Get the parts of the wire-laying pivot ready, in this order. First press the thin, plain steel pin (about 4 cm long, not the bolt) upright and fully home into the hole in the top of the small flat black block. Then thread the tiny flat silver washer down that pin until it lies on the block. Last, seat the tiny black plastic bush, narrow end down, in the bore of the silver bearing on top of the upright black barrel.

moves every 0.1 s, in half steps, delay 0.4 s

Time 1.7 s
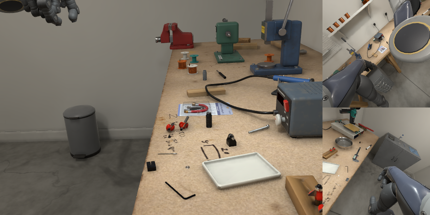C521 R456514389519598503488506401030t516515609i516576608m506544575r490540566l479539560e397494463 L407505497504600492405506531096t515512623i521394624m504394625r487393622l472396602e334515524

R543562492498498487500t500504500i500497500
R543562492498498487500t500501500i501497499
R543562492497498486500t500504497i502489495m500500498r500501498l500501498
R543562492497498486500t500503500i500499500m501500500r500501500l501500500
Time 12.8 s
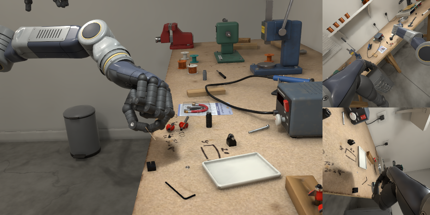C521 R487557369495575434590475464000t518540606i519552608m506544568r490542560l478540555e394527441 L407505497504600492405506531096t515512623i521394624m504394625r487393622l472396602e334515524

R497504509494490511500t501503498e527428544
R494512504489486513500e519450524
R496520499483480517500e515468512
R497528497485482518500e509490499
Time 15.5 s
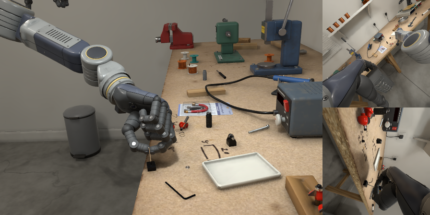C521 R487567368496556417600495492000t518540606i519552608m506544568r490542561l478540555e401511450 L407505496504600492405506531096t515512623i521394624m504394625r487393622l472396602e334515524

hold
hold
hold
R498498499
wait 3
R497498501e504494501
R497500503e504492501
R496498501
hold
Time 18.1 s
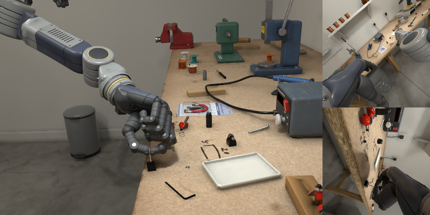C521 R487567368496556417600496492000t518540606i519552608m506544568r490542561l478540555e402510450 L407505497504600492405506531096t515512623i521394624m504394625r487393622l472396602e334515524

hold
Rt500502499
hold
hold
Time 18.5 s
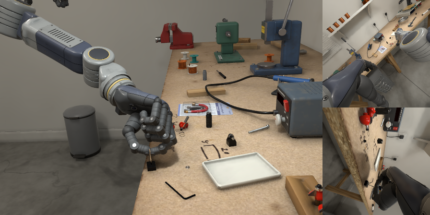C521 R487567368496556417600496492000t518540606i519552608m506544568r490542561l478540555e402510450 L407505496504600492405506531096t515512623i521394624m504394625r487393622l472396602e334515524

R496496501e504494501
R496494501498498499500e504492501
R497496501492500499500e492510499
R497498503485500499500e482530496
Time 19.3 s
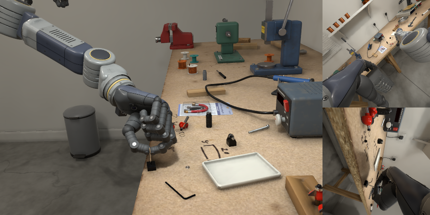C521 R488567368496554416600495493000t517540606i519552608m506544568r490542561l478540555e402510450 L407505497504600492405506531096t515512623i521394624m504394625r487393622l472396602e334514524

hold
hold
hold
hold
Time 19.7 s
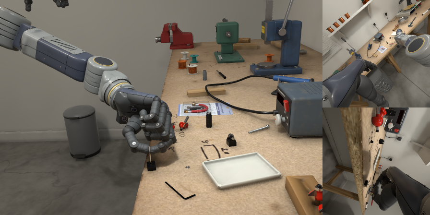C521 R487567369497545411600493493000t517540606i519552608m506544568r490542561l478540555e398516449 L407505497504600492405506531096t515512623i521394624m504394625r487393622l472396602e334515524

hold
hold
hold
hold
R498498499
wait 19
R496498501
hold
hold
hold
hold
hold
hold
hold
hold
hold
hold
hold
R499498502
hold
hold
hold
R496496499
R496496499498500499500
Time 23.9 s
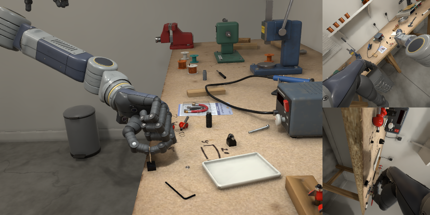C521 R488567369497545411600494493000t517540606i519552608m506544568r490542561l478540555e398516449 L407505497504600492405506531096t515512623i521394624m504394625r487393622l472396602e334515524

hold
hold
hold
hold
R496498501
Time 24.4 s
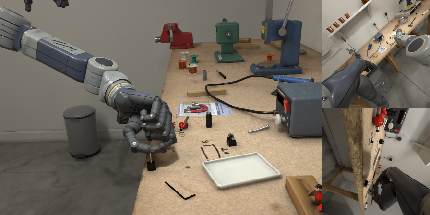C521 R488567369497544410600493493000t517540606i519552608m506544568r490542561l478540555e398516449 L407505497504600492405506531096t515512623i521394624m504394625r487393622l472396602e334515524

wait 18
R498498499502500501500
hold
hold
hold
hold
R497496501
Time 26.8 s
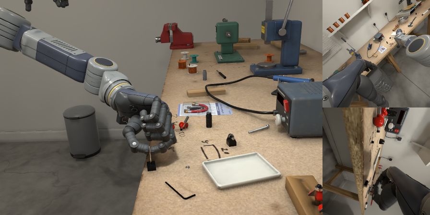C521 R487567369497544410600493493000t517540606i519552608m506544568r490542561l478540555e398516449 L407505497504600492405506531096t515512623i521394624m504394625r487393622l472396602e334515524

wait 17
R496498501500498500500
R496498501500496500500
hold
hold
hold
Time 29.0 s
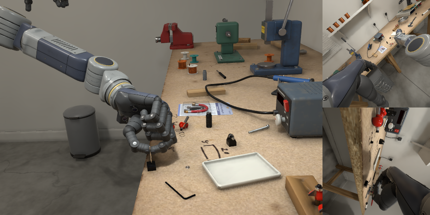C521 R488567369497545411600494493000t517540606i519552608m506544568r490542561l478540555e398516449 L407505497504600492405506531096t515512623i521394624m504394625r487393622l472396602e334515524

hold
hold
R498498499500502500500
R498498499500504500500
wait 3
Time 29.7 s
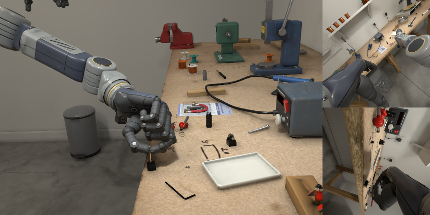C521 R487567369498545411600494495000t517540606i519552608m506544568r490542561l478540555e398516449 L407505497504600492405506531096t515512623i521394624m504394625r487393622l472396602e334515524

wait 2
R496496501501498498500
R496496501501496498500
hold
R498498499
hold
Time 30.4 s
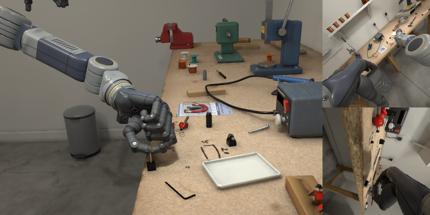C521 R488567369497545411600494493000t517540606i519552608m506544568r490542561l478540555e398516449 L407505497504600492405506531096t515512623i521394624m504394625r487393622l472396602e334515524

hold
hold
R496498501
hold
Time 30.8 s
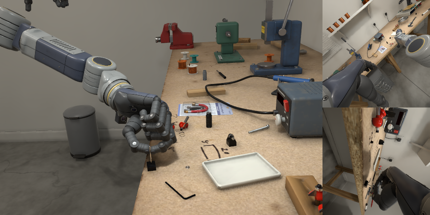C521 R488567369498545411600493495000t517540606i519552608m506544568r490542561l478540555e398516449 L407505497504600492405506531096t515512623i521394624m504394625r487393622l472396602e334515524

hold
hold
hold
hold
hold
R496496499
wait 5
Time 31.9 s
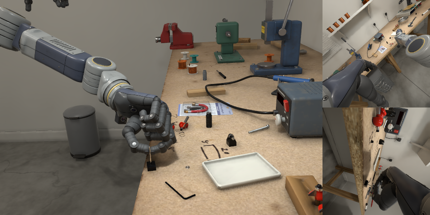C521 R487567368498545411600493495000t517540606i519552608m506544568r490542561l478540555e398516449 L407505497504600492405506531096t515512623i521394624m504394625r487393622l472396602e334515524

hold
hold
R497498501
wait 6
R498500499 L496500501
L496502501
hold
R496498501
hold
hold
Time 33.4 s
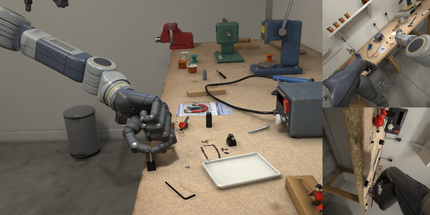C521 R488567369498545411600493495000t517540606i519552608m506544568r490542561l478540555e398516449 L407505497504600492405506531096t515512623i521394624m504394625r487393622l472396602e334515524

hold
R497498501494500500500
R499498504487500502500 L498498499
R498500506485500501500
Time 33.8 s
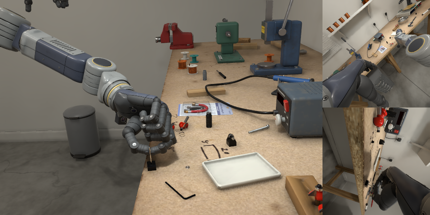C521 R488567369498545411600493495000t517540606i519552608m506544568r490542561l478540555e397517449 L407506497504600492405506531096t515512623i521394624m504394625r487393622l472396602e334515524

R497500503485500499500
hold
R497498501
hold
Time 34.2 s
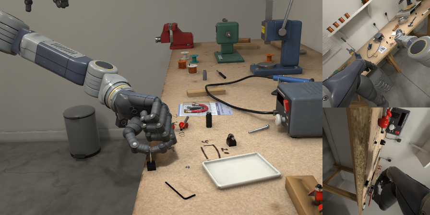C521 R488567369498539408600494495000t517540606i519552608m506544568r490542561l478540555e396519448 L407505496504600492405506531096t515512623i521394624m504394625r487393622l472396602e334515524

hold
hold
R496498501496500499500
R495498502491500497500
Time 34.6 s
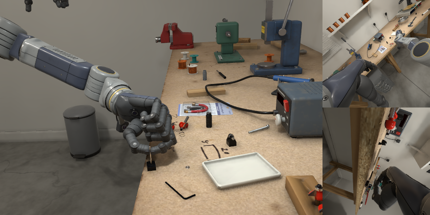C521 R488567369498535406600493496000t517540606i519552608m506544568r490542561l478540555e395522447 L407505496504600492405506531096t515512623i521394624m504394625r487393622l472396602e334515524

R497498503489500496500
R497500503491500497500
hold
hold
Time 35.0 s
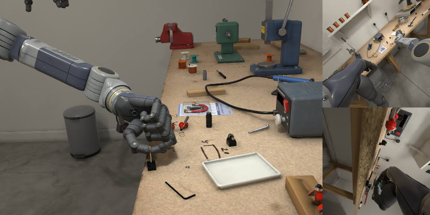C521 R488567369498534406600493496000t517540606i519552608m506544568r490542561l478540555e394522446 L407505497504600492405506531096t515512623i521394624m504394625r487393622l472396602e334515524

hold
hold
hold
hold
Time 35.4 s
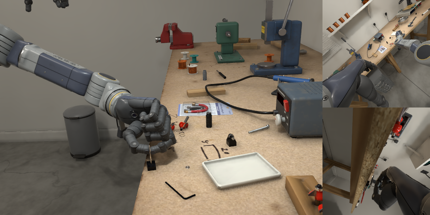C521 R487567370499528404599490496000t517540606i519552608m506544568r490542561l478540555e393525444 L407505497504600492405506531096t515512623i521394624m504394625r487393622l472396602e334515524

R496498499i500497498
hold
R497500501
R497500501
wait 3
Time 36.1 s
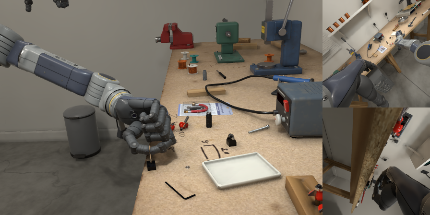C521 R487567370499528404599490496000t517540606i519552608m506544568r490542561l478540555e393525444 L407505496504600492405506531096t515512623i521394624m504394625r487393622l472396602e334515524

Rt501503499m500500499r499500499l500500499
R498502499i501496498m500501498r499500498
Rt501504498l500501498
Ri501495497m500500497r500501498l501501498
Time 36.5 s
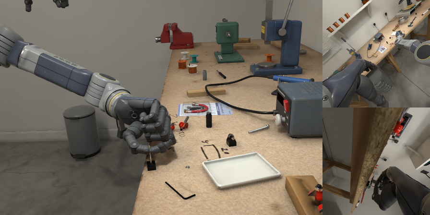C521 R487567370499528404599490496000t517540606i519552608m506544568r490542561l478540555e393525444 L407505497504600492405506531096t515512623i521394624m504394625r487393622l472396602e334515524

Rt501505498m500500497r500501498l501501498
Rr500501498
R496500501t501505497r500501498l500500499
Rm500501499
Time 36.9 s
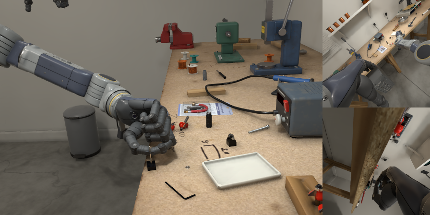C521 R487567370499528404599490496000t517540606i519552608m506544566r490542559l478541553e393525444 L407505497504600492405506531096t515512623i521394624m504394625r487393622l472396602e334515524

hold
hold
R498502499
hold
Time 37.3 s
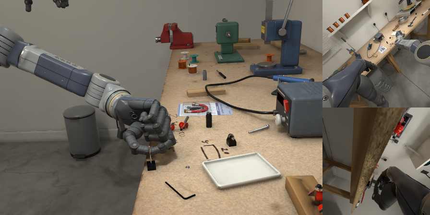C521 R487568370499528404599490496000t517540606i519552608m507544563r490543556l478542552e393525444 L407505497504600492405506531096t515512623i521394624m504394625r487393622l472396602e334515524

R497504501
hold
hold
R496502499
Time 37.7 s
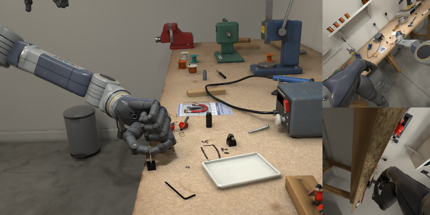C521 R487568370499528404599490496000t517540606i519552608m507545563r490543556l478541551e393525444 L407505497504600492405506531096t515512623i521394624m504394625r487393622l472396602e334515524

hold
Rt501504498i501496498
Rt500501499i500499499
Rt500499500i500501500
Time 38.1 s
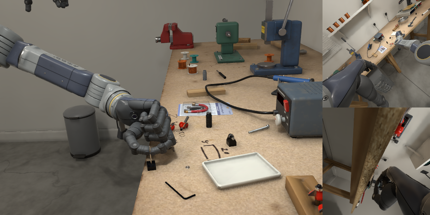C521 R487568370499527404599490496000t517540606i519552608m507545563r490543556l478541551e393526444 L407505497504600492405506531096t515512623i521394624m504394625r487393622l472396602e334515524

Rt500498500i500502500
Rt500496500i499504500
Rt500495500i499507500m500499504r500499502l500499502
Rm500499506r500500504l500499503
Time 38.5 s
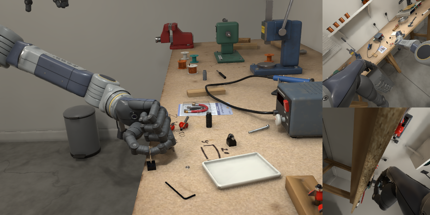C521 R487568370499528404599490496000t517540606i519552608m507545563r490543556l478541551e393526444 L407505497504600492405506531096t515512623i521394624m504394625r487393622l472396602e334515524

Rt501498501m500498507r500499504l501497504
Rr500497504l501499505
Rm500499504r500498504
Rr500499505l500501503
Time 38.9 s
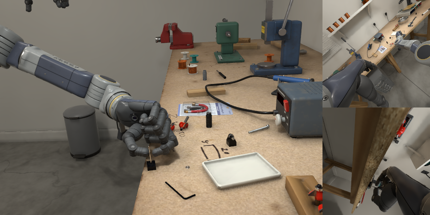C521 R487568370499528404599490496000t517536606i518558608m507545565r490542557l478541552e393526444 L407505496504600492405506531096t515512623i521394624m504394625r487393622l472396602e334515524

Rm500500502l500500502
Rm500501502
R497496501
R497490503
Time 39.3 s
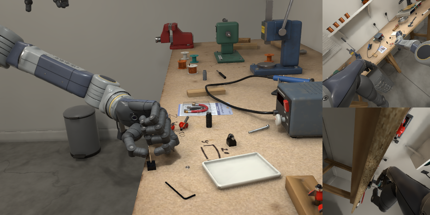C521 R487568370499528404599490496002t517534607i518560608m507543572r490540563l479539558e393526444 L407505496504600492405506531096t515512623i521394624m504394625r487393622l472396602e334515524

R496482505
R497476508
R499472508501500498500
R497474503506504496500
R496480499511508493500
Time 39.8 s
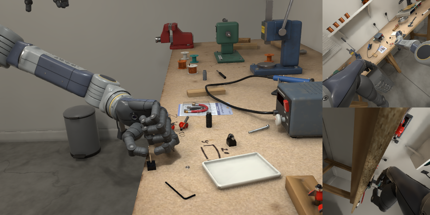C521 R487568370499528404599490496002t518535607i518560608m507543574r490540566l478539559e393525444 L407505496504600492405506531096t515512623i521394624m504394625r487393622l472396602e334515524

R498482499519512490500
R497482497526516486500t500504500i501496500
R497486497529518485500i501495500
R497492497527518484500i501495500
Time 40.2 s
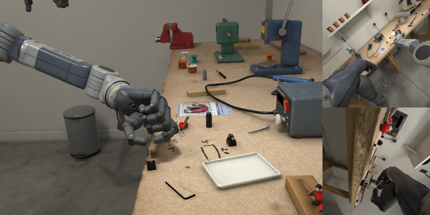C521 R487563371498529404599489495002t518535607i518560608m507543574r490540566l478539559e393523448 L407505497504600492405506531096t515512623i521394624m504394625r487393622l472396602e334515524

R497496497527518484500t500502500i500495500
R497496497529520485500i500496500
R495496496528518487500t500503499
R495496496526518486500t500502499i500499499
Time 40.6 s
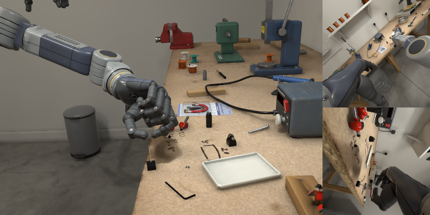C521 R487560371492546412597482481000t518537607i519557608m507544574r490540566l478539559e397515450 L407505496504600492405506531096t515512623i521394624m504394625r487393622l472396602e334515524

R495496496527518484500t500506496i501494496m500500499r500500499l501500499
R497496497529518485500t502513492i503487491m500500497r500500497l501500498
R497496497527518484500t501509495i502491495l501500497
R497498497527518484500t501504498i501496498m500500497r500500497
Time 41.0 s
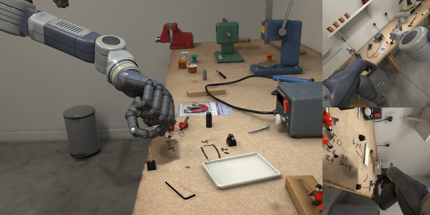C521 R487561371486565425590477464000t518539607i519552609m507544574r490540566l478539559e403507451 L407505496504600492405506531096t515512623i521394624m504394625r487393622l472396602e334515524

R495498496528518487500t500501499i500499499m500500497r500500497l501500497
R495496496528518487500m500500497r500500497l500500498
R495496496527518484500t500501499m500500497r500501498l500501498e519472488
R495498496527518484500
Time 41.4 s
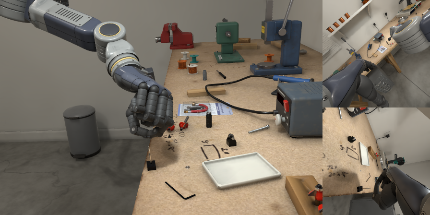C521 R487561371485579441583477449000t517541606i519551607m507544572r490540564l479539558e408499450 L407505497504600492405506531096t515512623i521394624m504394625r487393622l472396602e334515524

R497498497527518484500m499500500r500502500
R495496496527518484500
R495500496529518485500m500500501l500500501
R495500496526518486500
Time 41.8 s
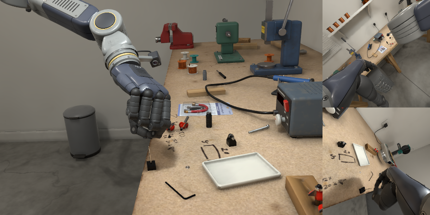C521 R486562371489592463570481431000t517540606i519551607m507544568r490540560l479540554e412491448 L407505496504600492405506531096t515512623i521394624m504394625r487393622l472396602e334515524

R494502498521514488500
R496502499516510491500i501499499
R496500499
R496500499
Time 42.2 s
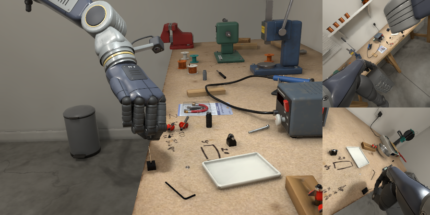C521 R486562371495598482560488421000t517540606i519551607m506544568r490542560l479540554e416483444 L407505496504600492405506531096t515512623i521394624m504394625r487393622l472396602e334515524

Rr500499500
hold
hold
hold
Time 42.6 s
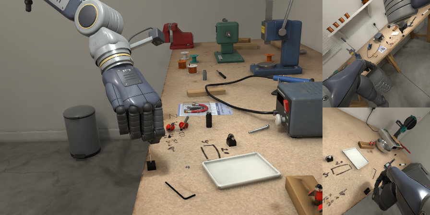C521 R486563371502600497551496414000t517540606i520552607m507544568r490542560l479540555e418478441 L407505496504600492405506531096t515512623i521394624m504394625r487393622l472396602e334515524

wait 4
Ri500498499
hold
hold
R497506503
R497512503
hold
R496500501
hold
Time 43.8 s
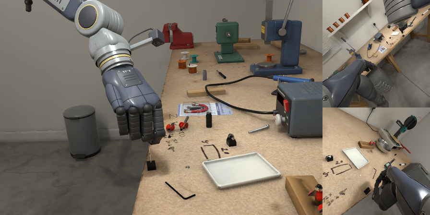C521 R486563371502600496551496414000t517540606i520551607m507544568r490541560l479540555e418478441 L407505496504600492405506531096t515512623i521394624m504394625r487393622l472396602e334515524

hold
hold
hold
hold
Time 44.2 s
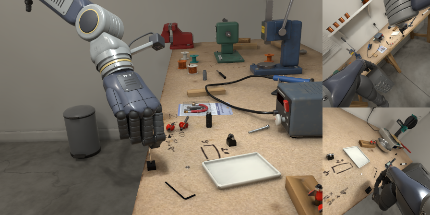C521 R486565371502600496551496414000t517540606i520551607m507544568r490541560l479540555e418480441 L407505496504600492405506531096t515512623i521394624m504394625r487393622l472396602e334515524

R500498500
hold
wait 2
R496504501
R496510501
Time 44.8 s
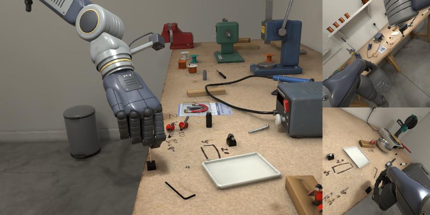C521 R487565371502600496551496414000t517540606i520551607m507544568r490541560l479540555e418480441 L407505496504600492405506531096t515512623i521394624m504394625r487393622l472396602e334515524

R496508501
Rt501506497i500495498
R496504501502500501500t502515492i502487493
Rt504522486i504481487m500500499r499501499l500500499
Rt504522485i504481486m500500497r499501498l500501498
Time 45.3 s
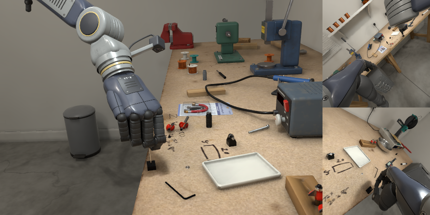C521 R486566371502600496551496414000t517539606i520551606m507544568r490541560l479540555e418481441 L407505497504600492405506531096t515512623i521394624m504394625r487393622l472396602e334515524

Rr500501497
R496510499i504481485m500500497l500501498
R496514499m500501498r500501498l500501498
R494516498
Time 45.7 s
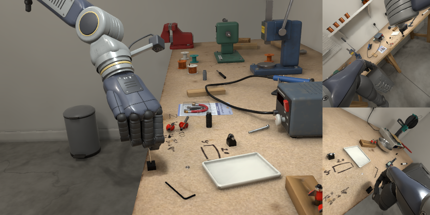C521 R486566371502600497551496414000t517541606i519550607m507544567r490541560l478540554e418480440 L407505497504600492405506531096t515512623i521394624m504394625r487393622l472396602e334515524

Rm500501499r500501499
hold
hold
R494518500
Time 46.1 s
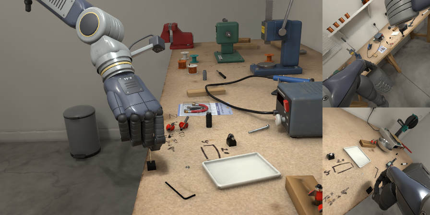C521 R487566371502600497552496414000t517541606i520550607m507544564r490542557l478542552e419481440 L407505497504600492405506531096t515512623i521394624m504394625r487393622l472396602e334515524

R492524499
hold
hold
hold
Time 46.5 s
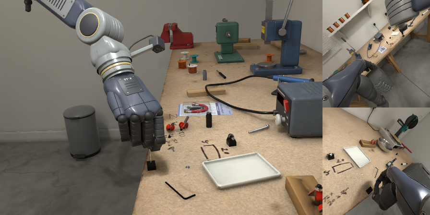C521 R487567371502600497552496414000t517541606i520550607m507545563r490543556l478542551e419481440 L407505497504600492405506531096t515512623i521394624m504394625r487393622l472396602e334515524

R492528499
R492532499
hold
hold
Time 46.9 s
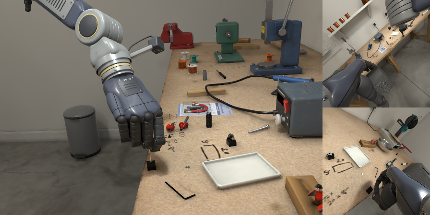C521 R487567371503600497552496414000t517541605i520550606m507545563r490543556l478542551e419481440 L407505497504600492405506531096t515512623i521394624m504394625r487393622l472396602e334515524

hold
R493530502
R493532502
hold
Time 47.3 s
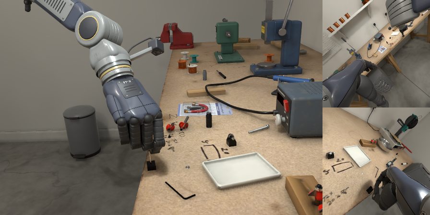C521 R486568371503600496552495414000t517541605i520550606m507545563r490543556l478542551e419482440 L407505497504600492405506531096t515512623i521394624m504394625r487393622l472396602e334515524

hold
hold
R494524500
R494516500
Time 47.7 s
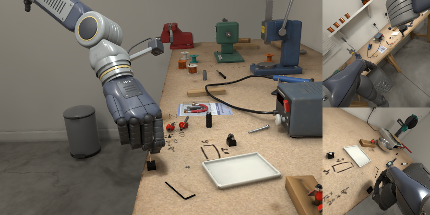C521 R486568371503600496552495414000t517541605i520550606m507545563r490543556l478542551e419482440 L406505497504600492405506531096t515512623i521394624m504394625r487393622l472396602e334515524

R496506501
R496500499
R496494499
R494490498
